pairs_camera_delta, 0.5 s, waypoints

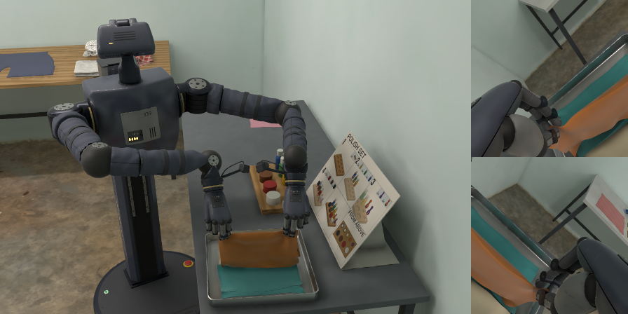R -34 232 1427, 1 86 51, 24 49 -84, 0, tips 17 34 123, 24 46 124, 6 44 124, -10 43 56, -22 42 51. L 160 221 1442, 1 86 51, 4 -51 86, 0, tips 15 -41 122, 24 -53 124, 7 -53 124, -10 -43 56, -22 -42 51. Base. Camera 1070, -1 -86 -50

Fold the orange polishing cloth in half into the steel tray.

R: position x=+2 y=+27 z=-3 rotation rx=+0.6 ry=+0.2 rz=-0.3 thumb thumb_x=+0 thumb_y=+17 thumb_z=-6 index index_x=-4 index_y=-7 index_z=-4 middle middle_x=-1 middle_y=-6 middle_z=-4 ring ring_x=+0 ring_y=+0 ring_z=+0 little little_x=+0 little_y=+0 little_z=+0 | L: position x=+2 y=+26 z=-3 rotation rx=+0.5 ry=-0.1 rz=+0.1 thumb thumb_x=+2 thumb_y=-14 thumb_z=-6 index index_x=-3 index_y=+7 index_z=-3 middle middle_x=-1 middle_y=+6 middle_z=-3 ring ring_x=+0 ring_y=+0 ring_z=+0 little little_x=+0 little_y=+0 little_z=+0 | base forward=+0 left=+0 turn_left=+0.0
